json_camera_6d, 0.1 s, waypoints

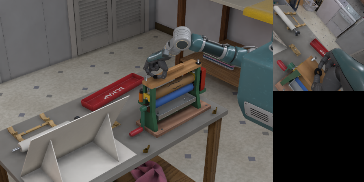R 79 -55 1784, 1 86 51, -86 -26 44, 10, tips 18 29 107, 18 61 109, 6 45 65, -10 42 58, -22 41 52. Base. Camera 1116, -1 -86 -51
{"arm": {"position": [0.079, -0.055, 1.784], "rotation": [-0.511, 0.442, -0.737, -0.860, -0.258, 0.441], "gripper": 0.010, "thumb": [0.018, 0.029, 0.107], "index": [0.018, 0.061, 0.109], "middle": [0.006, 0.045, 0.065], "ring": [-0.010, 0.042, 0.058], "little": [-0.022, 0.041, 0.052]}, "base": [0.000, 0.000, 0.000]}

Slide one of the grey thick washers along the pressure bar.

{"arm": {"position": [0.079, -0.047, 1.789], "rotation": [-0.512, 0.445, -0.735, -0.859, -0.260, 0.441], "gripper": 0.000, "thumb": [0.017, 0.031, 0.105], "index": [0.018, 0.057, 0.107], "middle": [0.006, 0.045, 0.065], "ring": [-0.010, 0.040, 0.059], "little": [-0.021, 0.041, 0.052]}, "base": [0.000, 0.000, 0.000]}
